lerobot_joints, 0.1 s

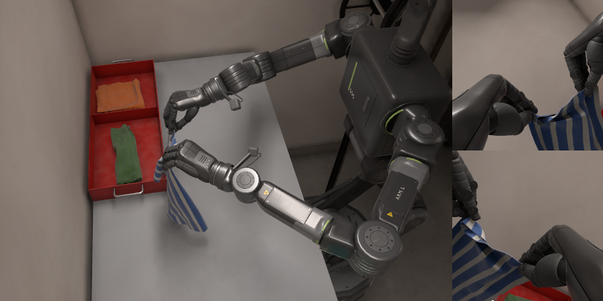R joints 62 10 -47 96 9 -76 54, 612 19 319, 49 23 -84, 86 1 51, 0, tips 15 44 124, 22 51 126, 4 47 125, -13 47 122, -28 49 110. L joints 89 54 -90 98 14 -8 75, 618 142 351, 62 -46 -64, -51 38 -77, 0, tips 15 -50 122, 23 -56 127, 2 -51 127, -13 -47 121, -28 -49 109. Torso joints 371. Base. Camera 585 825 1234, -9 -61 -79, -99 15 0
{"right_j1.pos": 61.8, "right_j2.pos": 9.9, "right_j3.pos": -47.2, "right_j4.pos": 95.8, "right_j5.pos": 9.4, "right_j6.pos": -75.9, "right_j7.pos": 54.4, "right_grip.pos": 0, "right_thumb_x.pos": 15.4, "right_thumb_y.pos": 43.7, "right_thumb_z.pos": 124.0, "right_index_x.pos": 21.9, "right_index_y.pos": 51.4, "right_index_z.pos": 126.0, "right_middle_x.pos": 3.7, "right_middle_y.pos": 46.9, "right_middle_z.pos": 125.4, "right_ring_x.pos": -12.6, "right_ring_y.pos": 47.1, "right_ring_z.pos": 122.0, "right_little_x.pos": -28.0, "right_little_y.pos": 48.8, "right_little_z.pos": 109.5, "left_j1.pos": 89.0, "left_j2.pos": 54.2, "left_j3.pos": -89.6, "left_j4.pos": 98.2, "left_j5.pos": 14.3, "left_j6.pos": -7.7, "left_j7.pos": 75.0, "left_grip.pos": 0, "left_thumb_x.pos": 14.7, "left_thumb_y.pos": -50.2, "left_thumb_z.pos": 121.8, "left_index_x.pos": 22.7, "left_index_y.pos": -55.8, "left_index_z.pos": 127.2, "left_middle_x.pos": 1.8, "left_middle_y.pos": -51.4, "left_middle_z.pos": 126.6, "left_ring_x.pos": -12.5, "left_ring_y.pos": -47.3, "left_ring_z.pos": 121.4, "left_little_x.pos": -27.8, "left_little_y.pos": -48.7, "left_little_z.pos": 109.3, "t1.pos": 371.3, "forward.pos": 0.0, "left.pos": 0.0, "turn_left.pos": 0.0}

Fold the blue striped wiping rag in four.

{"right_j1.pos": 66.6, "right_j2.pos": 4.3, "right_j3.pos": -51.4, "right_j4.pos": 88.9, "right_j5.pos": 2.9, "right_j6.pos": -78.0, "right_j7.pos": 53.7, "right_grip.pos": 0, "right_thumb_x.pos": 21.5, "right_thumb_y.pos": 82.6, "right_thumb_z.pos": 99.5, "right_index_x.pos": 18.2, "right_index_y.pos": 26.6, "right_index_z.pos": 113.5, "right_middle_x.pos": 5.8, "right_middle_y.pos": 35.5, "right_middle_z.pos": 118.9, "right_ring_x.pos": -12.6, "right_ring_y.pos": 47.0, "right_ring_z.pos": 122.0, "right_little_x.pos": -27.9, "right_little_y.pos": 49.3, "right_little_z.pos": 109.1, "left_j1.pos": 90.1, "left_j2.pos": 55.5, "left_j3.pos": -91.4, "left_j4.pos": 94.9, "left_j5.pos": 15.5, "left_j6.pos": -4.5, "left_j7.pos": 74.5, "left_grip.pos": 0, "left_thumb_x.pos": 20.5, "left_thumb_y.pos": -83.0, "left_thumb_z.pos": 100.3, "left_index_x.pos": 18.1, "left_index_y.pos": -26.0, "left_index_z.pos": 112.8, "left_middle_x.pos": 5.0, "left_middle_y.pos": -37.7, "left_middle_z.pos": 118.3, "left_ring_x.pos": -12.5, "left_ring_y.pos": -47.2, "left_ring_z.pos": 121.4, "left_little_x.pos": -27.7, "left_little_y.pos": -48.7, "left_little_z.pos": 109.3, "t1.pos": 371.3, "forward.pos": -0.1, "left.pos": 0.0, "turn_left.pos": 0.0}
